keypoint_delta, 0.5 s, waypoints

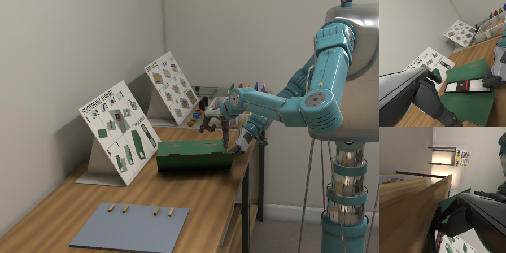R 105 716 1756, -79 61 -4, -5 -12 -99, 0, tips 13 39 124, 16 56 125, 7 44 72. L 64 577 1624, -13 97 20, 68 24 -70, 69, tips 15 10 124, 16 -103 124, 6 -44 74. Base. Camera 733, -1 32 95, 100 3 0

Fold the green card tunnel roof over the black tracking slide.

R499507502502503507502502498t502497501i500501500m500500501 L494504482477503506526483544t500500500i500500501m500500500
